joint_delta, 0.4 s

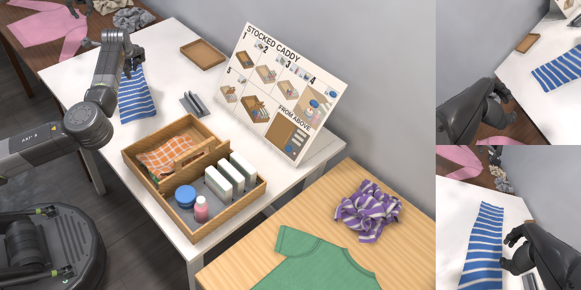R joints 113 15 -88 75 99 -61 5, 578 63 976, 0 0 -100, 55 84 0, 30, tips 15 25 124, 24 69 126, 7 69 125, -10 40 66, -21 39 59. L joints 116 75 -79 96 86 -81 17, 518 426 1023, -1 0 -100, -100 7 1, 24, tips 15 -27 124, 24 -66 125, 6 -66 125, -10 -40 66, -22 -39 59. Torso joints 179. Base. Camera 345 -1006 1805, 31 57 -76, 88 -47 1

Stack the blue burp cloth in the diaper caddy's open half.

R453456525441527501371522t500489500i500511500m500511500l500500500 L500500500500500500500499t500501500i500500500m500500500r500500500l500500499
